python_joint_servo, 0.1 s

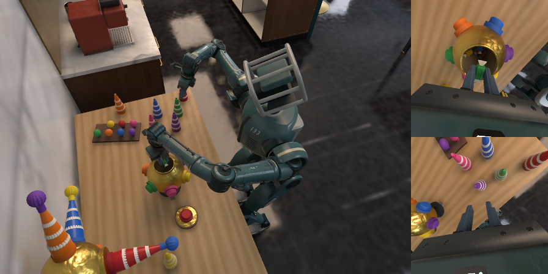R joints 118 85 -86 130 -78 102 -99, 335 -342 271, 25 0 -97, -56 -82 -14, 29. L joints 109 7 -96 65 109 -95 -17, 518 6 256, 0 0 -100, -96 -27 0, 19. Torso joints 334. Base. Camera 530 688 1334, -17 -56 -81, -95 30 -1
right.servo_j([2.053, 1.491, -1.498, 2.266, -1.367, 1.788, -1.727])
right.gripper.move(0.029)
left.servo_j([1.911, 0.126, -1.674, 1.137, 1.903, -1.661, -0.293])
left.gripper.move(0.019)
torso.move(0.334)
base.move(0.000, 0.000, 0.000)

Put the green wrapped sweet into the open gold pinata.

left.servo_j([1.902, 0.124, -1.677, 1.137, 1.897, -1.653, -0.291])
left.gripper.move(0.016)
